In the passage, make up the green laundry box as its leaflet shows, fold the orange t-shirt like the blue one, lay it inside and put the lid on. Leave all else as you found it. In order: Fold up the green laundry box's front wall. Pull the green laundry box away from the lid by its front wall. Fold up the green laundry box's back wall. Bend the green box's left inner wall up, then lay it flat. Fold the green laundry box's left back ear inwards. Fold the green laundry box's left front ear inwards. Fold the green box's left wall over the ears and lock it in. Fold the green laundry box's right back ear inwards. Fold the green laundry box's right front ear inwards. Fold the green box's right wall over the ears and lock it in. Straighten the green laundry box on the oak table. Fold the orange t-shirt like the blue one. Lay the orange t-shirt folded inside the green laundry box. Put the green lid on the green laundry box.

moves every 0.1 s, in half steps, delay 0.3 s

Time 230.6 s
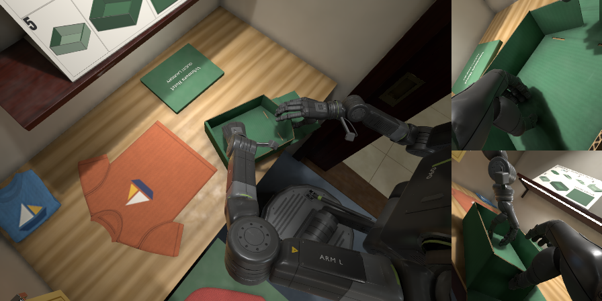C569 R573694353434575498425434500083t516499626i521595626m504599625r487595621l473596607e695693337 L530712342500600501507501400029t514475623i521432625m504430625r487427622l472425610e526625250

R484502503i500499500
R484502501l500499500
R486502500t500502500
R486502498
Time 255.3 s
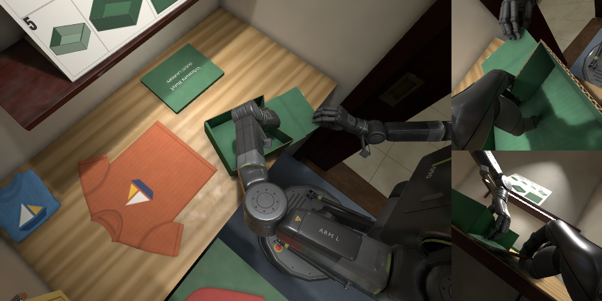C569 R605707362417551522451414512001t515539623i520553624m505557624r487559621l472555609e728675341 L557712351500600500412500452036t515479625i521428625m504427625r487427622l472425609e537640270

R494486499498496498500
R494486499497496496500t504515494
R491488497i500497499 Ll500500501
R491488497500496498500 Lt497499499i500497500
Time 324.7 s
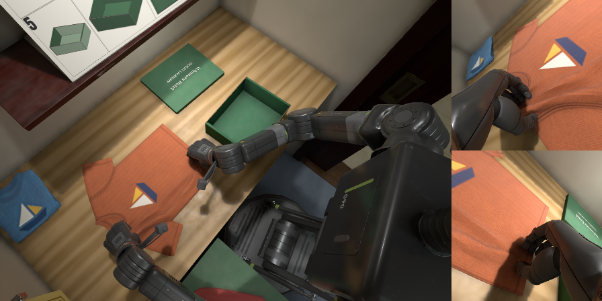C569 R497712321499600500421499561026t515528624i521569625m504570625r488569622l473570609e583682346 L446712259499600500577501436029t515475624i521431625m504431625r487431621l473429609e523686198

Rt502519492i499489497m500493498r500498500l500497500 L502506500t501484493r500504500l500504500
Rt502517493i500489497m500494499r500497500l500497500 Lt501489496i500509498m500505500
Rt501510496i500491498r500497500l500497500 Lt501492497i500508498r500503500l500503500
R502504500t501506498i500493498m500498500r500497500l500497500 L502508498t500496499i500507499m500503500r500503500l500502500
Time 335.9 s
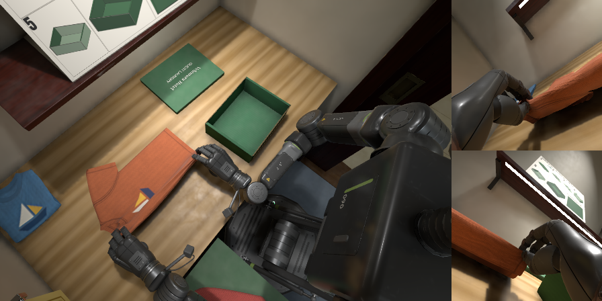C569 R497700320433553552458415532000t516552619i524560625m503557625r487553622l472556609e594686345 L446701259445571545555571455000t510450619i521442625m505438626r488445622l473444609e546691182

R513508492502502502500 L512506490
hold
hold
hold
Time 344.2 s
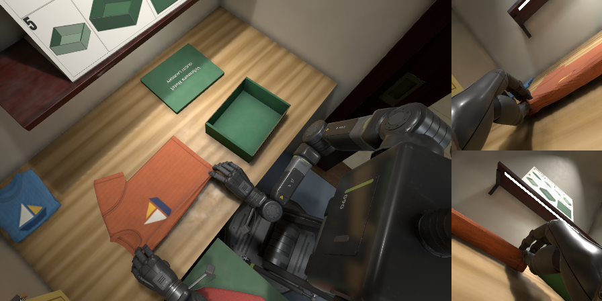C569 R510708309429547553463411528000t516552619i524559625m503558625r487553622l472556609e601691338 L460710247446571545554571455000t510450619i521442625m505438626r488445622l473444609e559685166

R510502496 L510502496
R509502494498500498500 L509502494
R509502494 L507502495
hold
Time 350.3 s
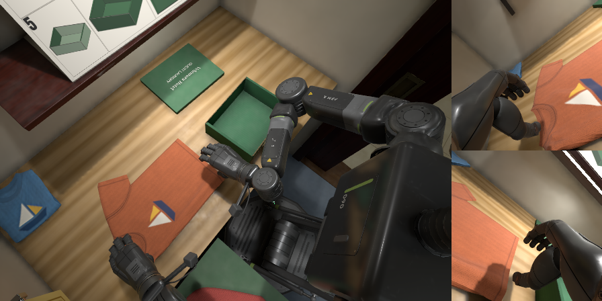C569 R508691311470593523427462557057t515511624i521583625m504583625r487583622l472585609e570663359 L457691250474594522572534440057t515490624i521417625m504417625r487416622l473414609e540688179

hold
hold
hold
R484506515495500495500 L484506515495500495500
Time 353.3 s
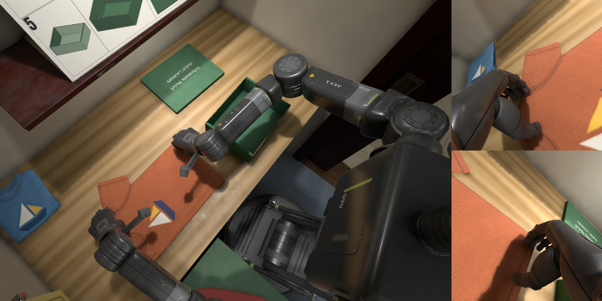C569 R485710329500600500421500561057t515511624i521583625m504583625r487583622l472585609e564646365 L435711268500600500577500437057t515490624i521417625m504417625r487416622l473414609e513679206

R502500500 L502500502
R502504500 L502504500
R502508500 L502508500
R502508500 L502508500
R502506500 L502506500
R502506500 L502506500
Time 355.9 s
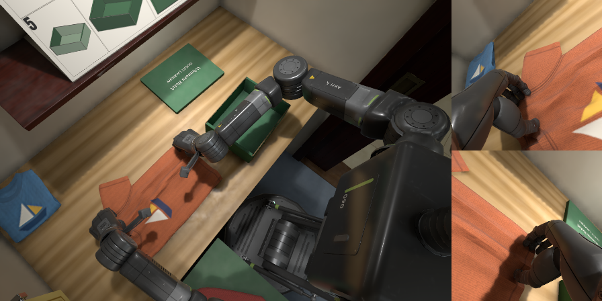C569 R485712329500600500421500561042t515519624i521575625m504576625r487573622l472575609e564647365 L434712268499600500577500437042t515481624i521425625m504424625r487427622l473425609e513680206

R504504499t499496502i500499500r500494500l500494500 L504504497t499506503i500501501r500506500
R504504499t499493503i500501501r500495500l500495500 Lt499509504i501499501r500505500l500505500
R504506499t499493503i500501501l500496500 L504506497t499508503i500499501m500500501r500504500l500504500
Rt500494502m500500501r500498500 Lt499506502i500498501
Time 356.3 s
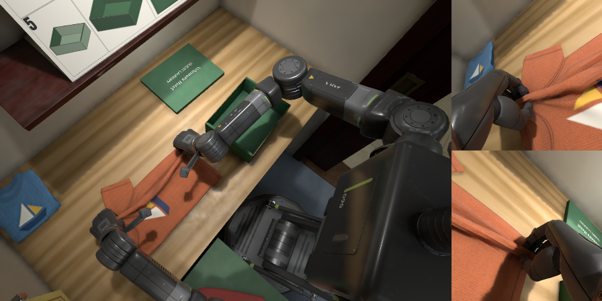C569 R484713329500600500421500561007t517543619i521563623m504567623r487568622l472570609e564648365 L434713268500600500577500437004t517455618i520438623m504434623r487432622l473430609e513680206

Rt500495502i500502501r500498500 Lt499505502m500499501r500502500
Rl500499500 L502508498t500505501i500497501
Rt500495501m500500501 Lt500504501m500499501r500499500
Rt500493501i500504501m500502501r500504500l500504500 Lt500507501i501495501m500497501r500496500l499496500
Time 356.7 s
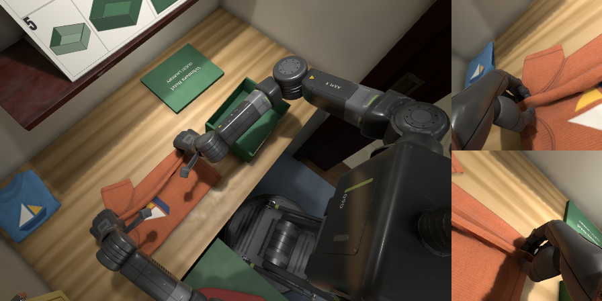C569 R484713329499600500421500561014t516536622i521563624m504566624r487563622l472564609e564648364 L435713268499600500577501437013t516465622i520438624m504435624r487438622l473436609e513680206

Rt500490501i500506501m500504501r500508500l500508500 Lt500509502i501492502m500495502r500492500l500492500
Rt500490501i500507501r500509500l500509500 Lt500510502r500492500l500492500
Rt500491501i500506501m500505501 Lt499509501i500492501m500495501
Rt499493501i500505501r500502500 L502508500t499508501i500493501m500495501
R502506502t499494501i500505501m500504501 Lt500507501i500494501m500495501l500499500
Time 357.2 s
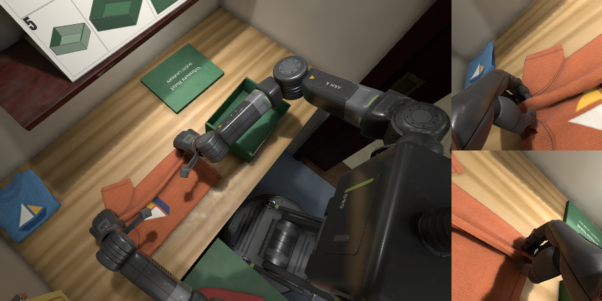C569 R485713329499600500421500561020t515531623i521565625m504567625r487566622l472568609e564648364 L434713268499600500577501437019t515469623i521436624m504434624r487434622l472432609e513680206

Rt500494501i501505501 Lt500506501i500495501
Rt500502500i500499500m500500501r500495500l500495500 Lt500497500i499500500m499500500r500504500l500504500
Rt501514497i500493498m500496499r500494500l500493500 L504508497t501486497i500506499m500504499r500506500l500505500
Rt502524493i500487497m500494498 Lt502475493i500512497m500507498
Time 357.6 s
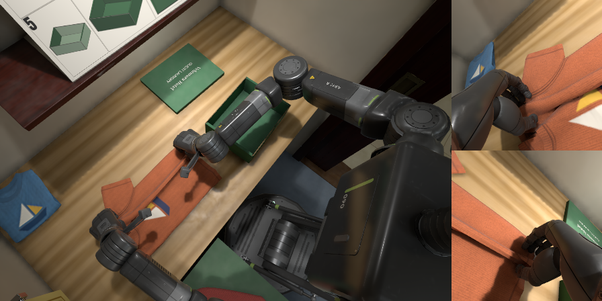C569 R485712329500600500421500561031t515524624i521570625m504570625r487571622l472573609e564648364 L434712268499600500577501437032t515476624i521430625m504430625r487429622l473428609e513680206

Rt503526491i500486496m500493497 Lt503472490i500515496m501508498l500502500
Rt503524490i499486496m500492498r500498500l500498500 Lt503476490i499515496m500508498r500502500l500503500
Rt501513495i499490497r500497500l500497500 Lt501489495i500509498r500503500l500504500
R506504499t501507498i500493499m500497501r500496500 L504504497t501495499i500506499m500503500r500504500l500504500
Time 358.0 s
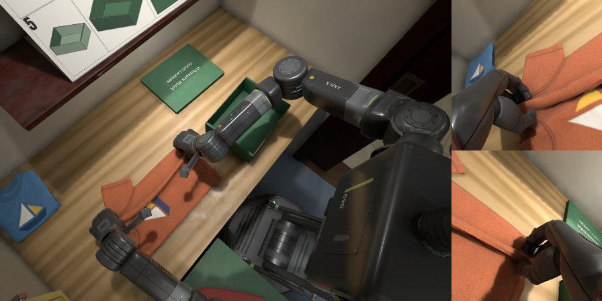C569 R484713329500600500421500561015t516535621i521564624m504567624r487566622l472567609e564648365 L434713268499600500577501437016t516464622i521435624m504433624r487434622l473432609e513680206

Rt500502500i500494499r500496500l501497500 L502506498t500500501i500504500m500502501r500504500l500504500
R504506501t500499501i500496500m500499501r500496500l501497500 Lt500503502i500503500m500501501r500503500
Rt499497502i500497500l500497500 L504508499t499505502i500501500r500503500l500503500
R504508499t499497502i500498500m500500501 Lt499504502r500501500l500501500
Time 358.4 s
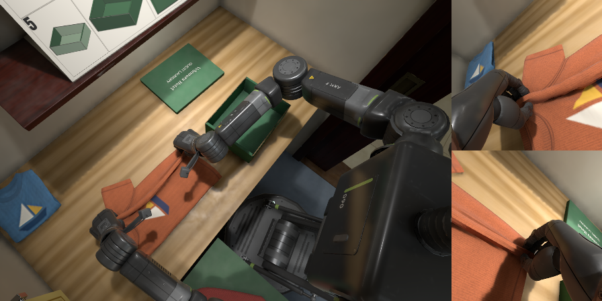C569 R484713329500600500421500561002t516544619i520561624m504562623r487562622l472564609e564648364 L434713268499600500577501437000t517454619i521439623m504438623r487438622l473436609e513680206

Rt499494502i500501500m500502501r500502500l500502500 Lt499507502i500498501m500499501r500498500l500498500
Rt499491503i500503501r500504500l500504500 Lt499510503i500497502r500496500l500496500
R506506499t499490503i500504502m500502502 Lt499511503m500498502
Rt500495501i500503501m500502501r500498500l500498500 L504508497t500505502m500498501r500501500l500501500
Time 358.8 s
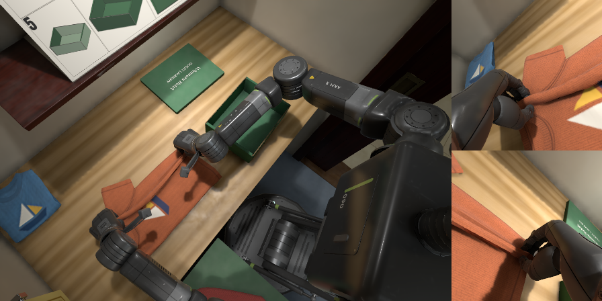C569 R484713329499600500421499561005t516540622i521559624m504560624r487559622l472561609e564648365 L434713268499600500577501437004t516459621i521441624m504439624r487441622l473439609e513680206

Rt501508498i500496499m500498500r500495500l500495500 Lt501490498i500503499m500502500r500505500l500505500
Rt502520493i500490497m500495498 Lt502478492i500509497m500505498
Rt503524491i500488496m500493498 Lt503475490i500512496m500507498
Rt504528485i499484493m500492497l500499500 L504506497t503475487i499514494m500508497r500502500l500502500
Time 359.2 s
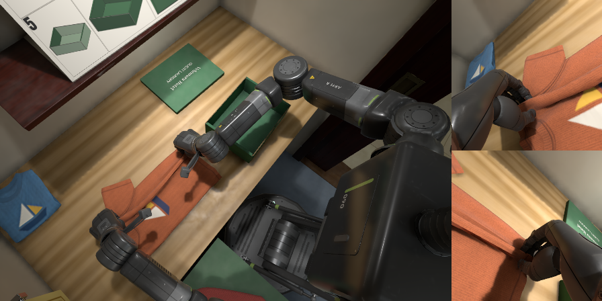C569 R485712329499600500421500561013t515534624i521561625m504562625r487562622l472564609e564648365 L434712268499600500577501437013t515467624i521440625m504438625r487438622l473436609e513680206

Rt504528485r500499500l500499500
Rt505533480i499480491m501491496l500498500 Lt505467480i499519492m501509496r500502500l500502500
Rt505534479i500478491m501490496r500498500 Lt505466479i499521491m501509496
Rt506535478i500477490 L502508500t505465478m501510496
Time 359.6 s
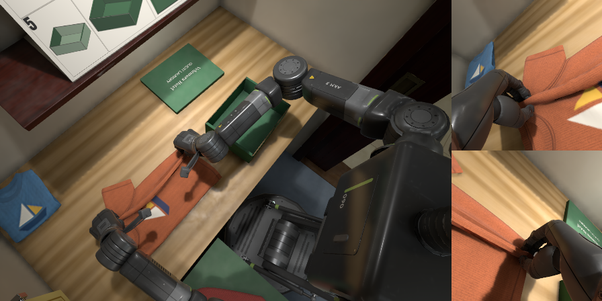C569 R485713329500600500421500561001t516542622i521558624m504558624r487557622l472559609e564648365 L434713268499600500577501437000t516458622i521442624m504442624r487443622l473441609e513680206

Rm501489496r500498500l500499500 Li496522490m501510496r500502500l500502500
Rt507535478l500499500 Lt504468479i492520491
Rt506536477i502476489m501489495 Li493521490m500511495
Rt506536477i501475489r500499500l500499500 L501508496i499524489
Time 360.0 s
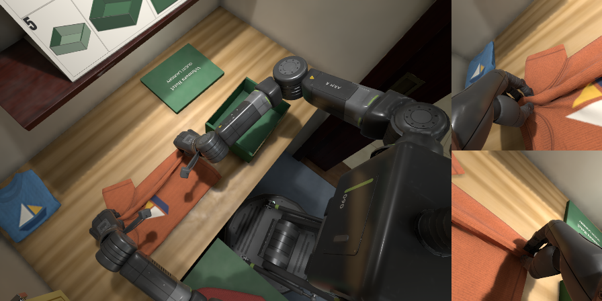C569 R484713329499600500421500561000t514543622i517559625m504557624r487555622l472557609e564648365 L434713268499600500577501437000t517454620i528443624m504444624r487445622l473443609e513680206

Rl500499500 Lr500501500l500501500
Rm500488495
Rr500499500l500499500 L502508498
hold
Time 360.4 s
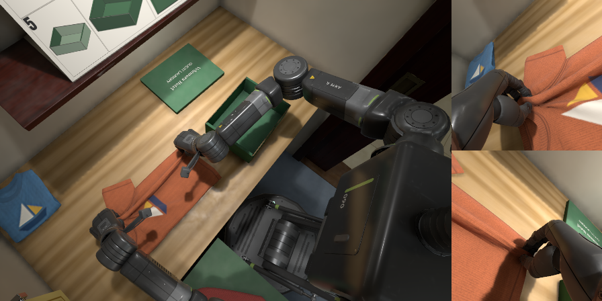C569 R485713329499600500421500561000t516544622i519559625m505557624r487554622l472556609e564648365 L434713268499600500577501437000t515452620i523441625m503443624r487446622l473444609e513680206

R502508500t505536477
Ri499474489
R504506499 L501506496
R509494494500496500500t505537476i499474488m501488494r500499500l500499500 L507492491498494500500
R516478489502494502500 L514476485500490500500
R520464486502494502500 L517462483500488502500t507468480i498525489
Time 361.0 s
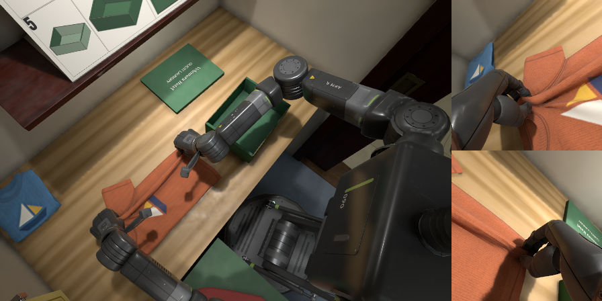C569 R485712329499600500421499561000t516544622i520559625m504556625r487553622l472555609e564648365 L435713269499600500577501437000t514452620i521441625m502443624r487447622l473445609e513680206

R522456484503494504500 L519456483500486502500
R522456486503494504500 L521456482500486502500t507468479m502512495r500501500l500501500
R522458484503492504500 L520458484502486502500i496526488
R523460482503492504500 L523460482502486502500t507468479m502513494
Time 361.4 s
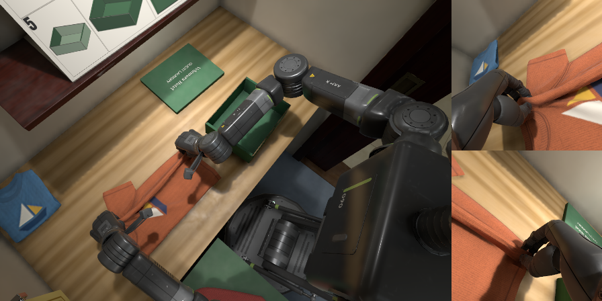C569 R487709327499600501419498559000t517544622i521559626m504556625r487552622l472554609e565647366 L436709266499600500580501441000t514452620i522441625m502443624r487447622l473445609e515681204

R527464479503492504500e502482510 L527462479501484504500m502513494r500501500l500501500
R531464477503492504500 L531462477501482504500t507467478
R532462476502492502500 L532464476501482504500
R532464474500492502500 L531464477500482502500
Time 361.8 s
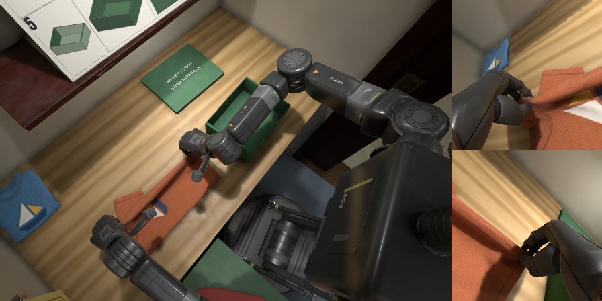C569 R491701324496600503416495555000t517544622i521559626m504556625r487552622l472554609e566644368 L440701263497600502586503449000t514452621i523442626m502443625r487448622l473446609e517682202

R531464477500492502500 L532464476500482502500
R531464477501492504500 L531462477501482504500
R531464477502494502500 L531464477501484504500
R534470474502494500500 L532470474500486500500
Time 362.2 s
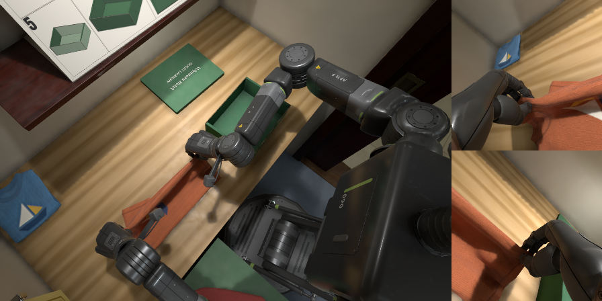C569 R496694319493600504414492550000t517544622i521559626m504556625r487552622l472554609e567641370 L446694258494600502591506460000t514452621i523442626m503443625r487449622l473447609e520684199

R534476472500494498500i498473487e494490499 L534476472499486496500
R536480472498494498500e494490499 L534480472497488496500
R536480474498496498500 L536478474497488496500
R536480472500494498500 L536478474499488496500
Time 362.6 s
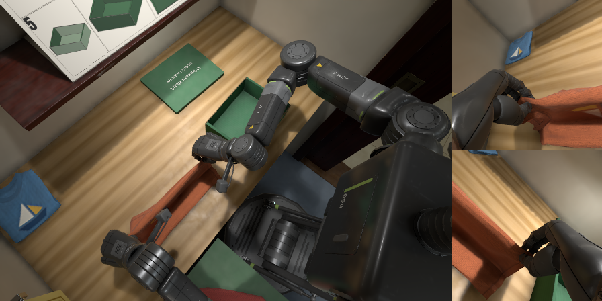C569 R502688315492600505412490546000t517544622i521559626m504556625r487552622l472554609e567640371 L452687254492600502595508471000t514452621i523442626m503443625r487449622l473447609e523686198

R534478474499494496500 L534478474499486496500
R536478472 L534480472499488496500
R534480474497496496500 L532480474497488496500
R523488482 L523486482
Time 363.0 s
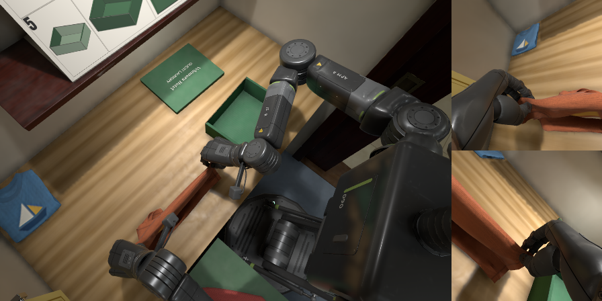C569 R509684309492600504410492543000t517545622i522559626m504556625r487552622l472554609e565638370 L458684248494600501598506479000t514452621i523442626m503443625r487449622l473447609e524686197

hold
L502498500500500498500
hold
L500498502
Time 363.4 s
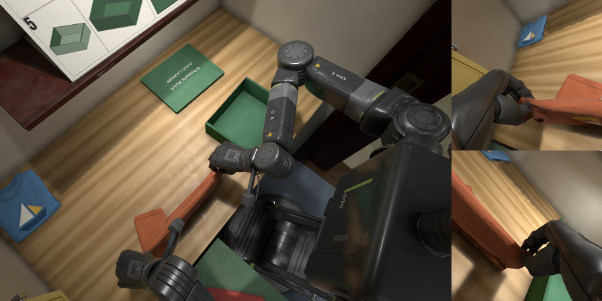C569 R515680304494600502409494540000t517545622i522559626m504556625r487552622l472554609e564638369 L464680243496600500599504487000t514452621i523442626m503443625r487449622l473447609e525687196

hold
hold
hold
hold
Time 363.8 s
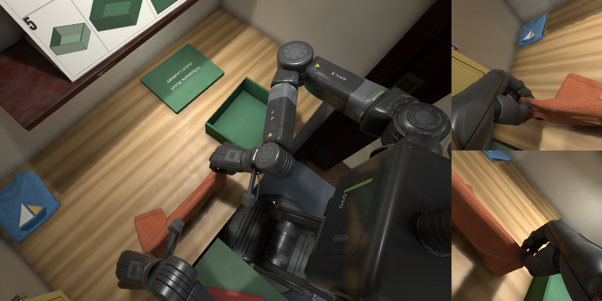C569 R515680304495600502409494540000t517545622i522559626m504556625r487552622l472554609e564638369 L464680243497600500599503487000t514452621i523442626m503443625r487449622l473447609e525687196

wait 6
R498502502497500492500 L498504502499500492500
R496504503493502485500 L497510505497502484500
R495508505491502481500 L495514507498504478500
R495508505490502479500 L493514507498506478500
R495508505490504479500e500494502 L490516510497508480500
R495508505490504479500 L484520513495510485500
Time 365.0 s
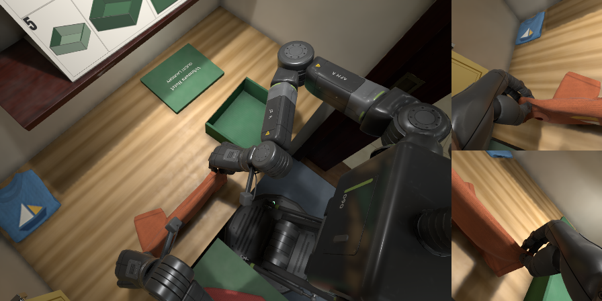C569 R515681304499600500409499541000t517545622i522559626m504556625r487552622l472554609e564638369 L464681243502600499599498486000t514452621i523442626m503443625r487449622l473447609e524686197

R488514512490504479500 L481524517495512485500
R479522518488506478500 L479526520498512486500
R473526523486508476500 L477526520498514486500
R473528523486508476500 L477526520496514489500
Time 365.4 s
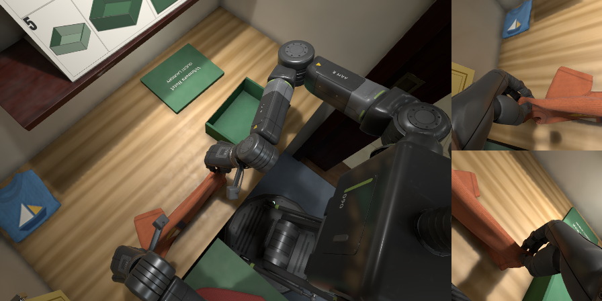C569 R514683305513599494411515542000t517545622i522559626m504556625r487552622l472554609e564638369 L462685245516599496597484481000t514452621i523442626m503443625r487449622l473447609e520684200

R475528522486508476500 L479526518496514489500
R475528522486508476500 L479524520496514489500
R475526522488508476500 L479524518496514489500
R473528523488506476500 L477524520496514489500
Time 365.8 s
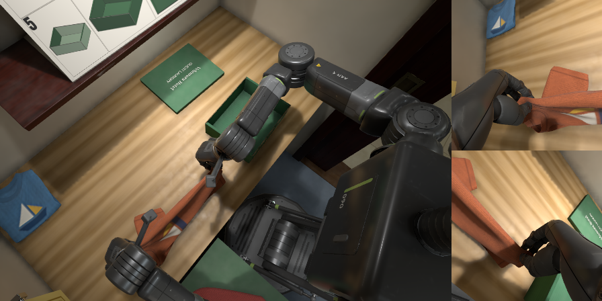C569 R510688308529594484416533544000t517545622i522559626m504556625r487552622l472554609e564639369 L458691249525596492593474473000t514452621i523442626m503443625r487449622l473447609e516682203

R473528523486506478500 L477526520496514489500
R473530523486506478500 L477526522496514489500
R476530524486508478500 L477524522494516491500
R474530525486508478500 L477524520494516491500
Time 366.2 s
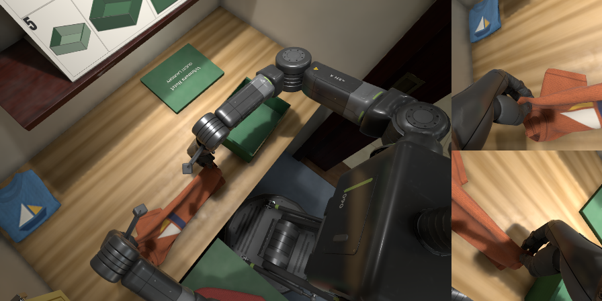C569 R505694313544586474426551544000t517545622i522559626m504556625r487552622l472554609e562641366 L453696252532594486587465465000t514452621i523442626m503443625r487449622l473447609e512679207

R474528525486508480500 L477524520494516491500
R473528523486506480500 L477522520496514490500
R474526525487506482500 L477520522494514491500
R472524525489506484500 L475518522495514493500
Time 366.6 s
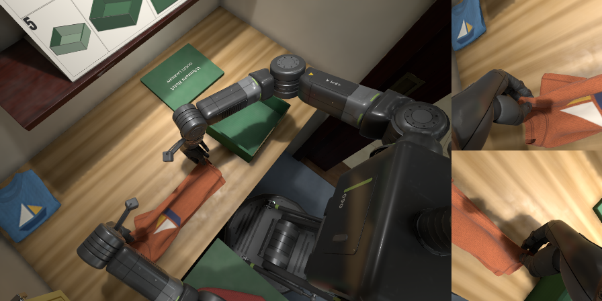C569 R499700317555575463438566542000t517545622i522559626m504556625r487552622l472554609e559644362 L449702256538590479580457458000t514451621i523442626m503443625r487449622l473447609e507674212

R472522525489506486500 L476516524495514495500
R474520525492504487500 L477514522497512494500
R484512515495502493500 L486508515497508496500
R495502507 L495502505
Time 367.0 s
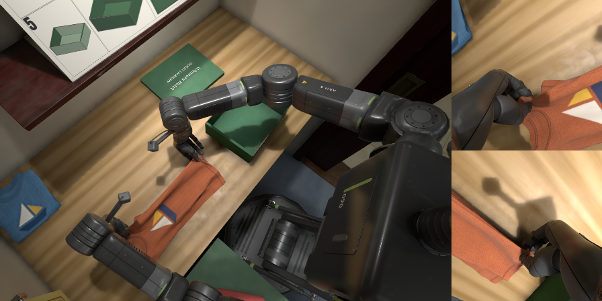C569 R494705321562563454449577537000t516545622i522559626m504556625r487552622l472554609e553645354 L444706260542586472572450452000t514451621i523442626m502443625r487449622l473447609e502669218

hold
hold
hold
hold
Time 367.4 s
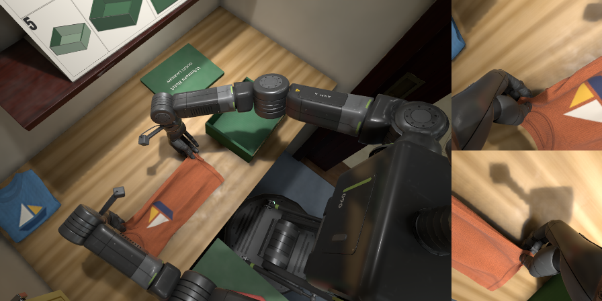C569 R490708324565557450455582535000t516545622i522559626m504556625r487552622l472554609e547644346 L440709263542585468567447449000t514451621i523442626m502443625r487449622l473447609e499664223

hold
R504500499
hold
hold
R502498502
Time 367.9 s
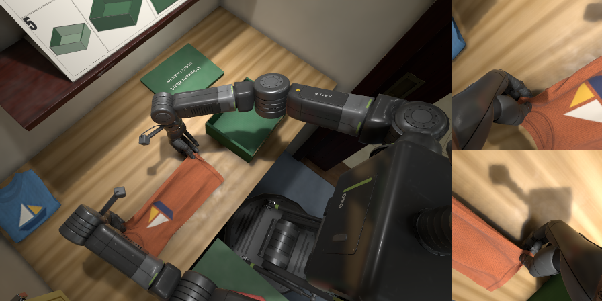C569 R490708324565558451454582535000t516545622i522559626m504556625r487552622l472554609e548644347 L440709263542585468567447449000t514451621i523442626m502443625r487449622l473447609e499664223

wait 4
R499498504 L499498504500502500500
R493500507 L493500509500504500500
R490502510498502500500 L490500512500504500500
R490504510 L490500512500504500500
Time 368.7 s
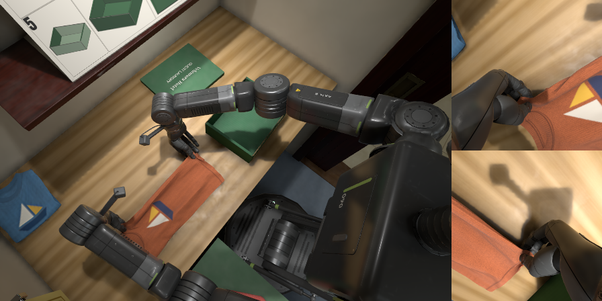C569 R490708324565558451454582535000t516545622i522559626m504556625r487552622l472554609e548644347 L440709263542585468567447449000t514451621i523442626m502443625r487449622l473447609e499664223

R492504512 L490500510500504500500
R493502509 L491500510
R497500507 L495500507500502502500
hold
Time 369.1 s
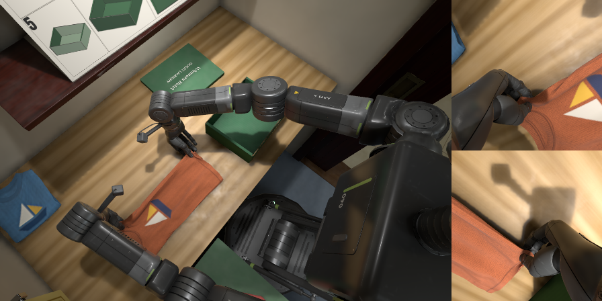C569 R488709326565557450455582535000t516545622i522559626m504556625r487552622l472554609e545643343 L438709265542585467566447447000t514451621i523442626m502443625r487449622l473447609e498661225

hold
L502496500
hold
hold
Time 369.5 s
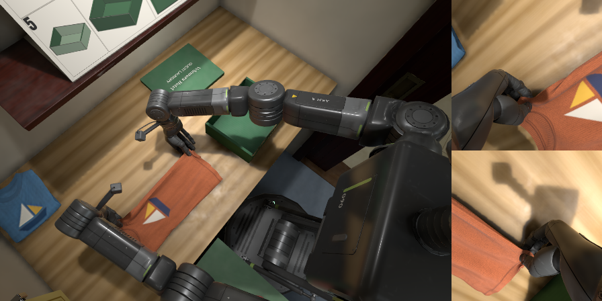C569 R486709328565557450455582535000t516545622i522559626m504556625r487552622l472554609e543642339 L437710266541585466565447446000t514451621i523442626m502443625r487449622l473447609e497659227

hold
R506496499
hold
hold
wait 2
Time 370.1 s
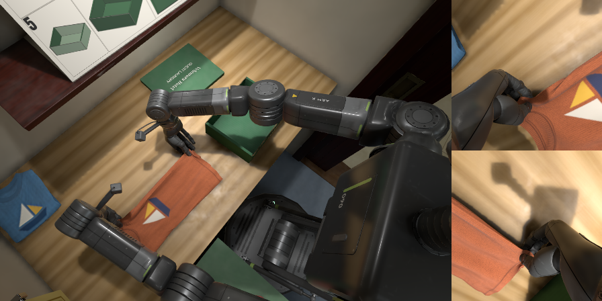C569 R487709327565557450454582535000t516545622i522559626m504556625r487552622l472554609e544642340 L437710266541585466565447446000t514451621i523442626m502443625r487449622l473447609e497659227

R504496499t504532480i497476489m500490495r500501500l500501500 L502494500t506471482i496523489m502512495r500499500l499499500
R504492499t501515493i498488495m500497498r500506500l500506500 L502490500t503489494i497512495m502504498r500494500l499494500
Rt499493501i498501499m500506500r500511500l500508500 Lt501511502i498499499m501495500r500488500l499490500
Rt499484503i498506500m501509501r500512500l500510500 Lt500519504i498494500m501492500r500489500l500489500
Rt499482503i499506500m501509501l500508500 Lt501521504i498493500m501492500r500492500l501493500
Rt499487502m500505501 Lm500496500l501495500
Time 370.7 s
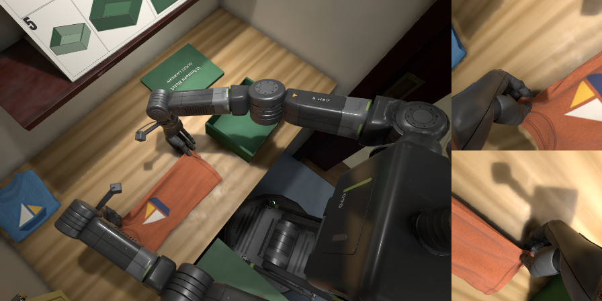C569 R487709327565557450454582535000t516545622i523559626m503556625r487553622l472556609e544642341 L436709266541585466565447446000t515452621i524442626m503443625r487447622l472445609e497659227

Rt500496500i500501500m500502500 Lt500504500i499498500
Rt500501500 Lt500499500
hold
hold
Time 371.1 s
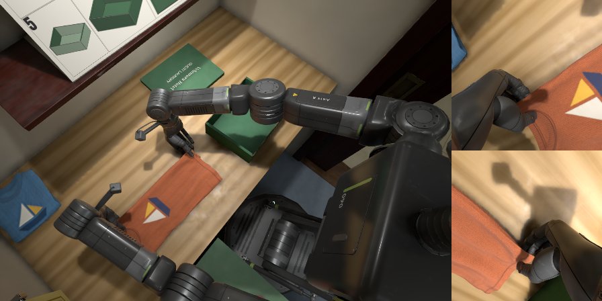C569 R487708328565557450454582535022t515528625i521565625m504564625r487565622l472566609e544642341 L436709266541585466565447446022t515472625i521435625m504435625r487435622l473434609e497659227

Rm500502501
hold
Rm499503501
hold
Li501501500
R501496504502500500500t500497500i500503500m500506501r500502500l500503500 L499492504t500502500i501498500m500498500r500497500l500497500
R493492509503500504500 L493486509502500502500
R488488512505500505500i500502500m500507501r500502500 L486478515503500504500t500502500i500498500
R486486515505500505500 L487478516503500504500
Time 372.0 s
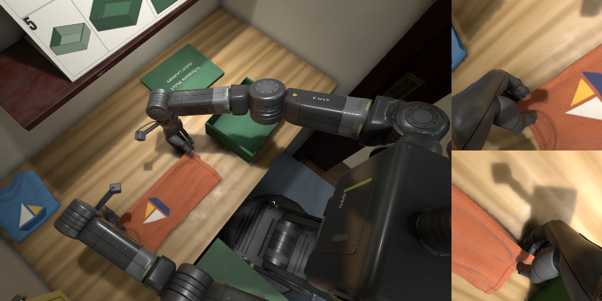C569 R487708327565557450454582535021t515529625i521565625m504564625r487565622l472567609e544642341 L436709266541585466565447446022t515471625i521435625m504435625r487435622l473433609e497659227

R486484513505498507500t500495500i500504500m500505500r500505500l500505500 L486474513505500507500t500505500i500496500m500495500r500496500l500496500
R488482510506498509500t500492500i500508500m500505499r500508500l500508500 L488468500511500514500t500508500i500492500m500492500r500492500l500492500
R489480508508496511500m500503499 L486462492516500520500
R491478506510492512500 L490460490516500520500
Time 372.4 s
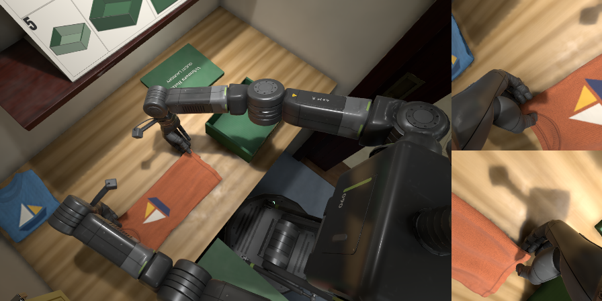C569 R484707330563561452452580537029t515526625i521567625m504571626r487568622l472570609e542640339 L433705269539586468566449445026t515474625i521433625m504433625r487432622l473430609e495655229

R492476503511490514500 L490460490516500520500
R492476503509490515500 L488462492516500520500
R492476501509490515500t500495500i500504500m500505500r500505500l500505500e511486529 L490462490517500519500t500504500i500496500m500496500r500496500l500496500
R494478499509490515500i500505500 L491462483517500517500t500508500i500492500m500492500r500492500l500494500
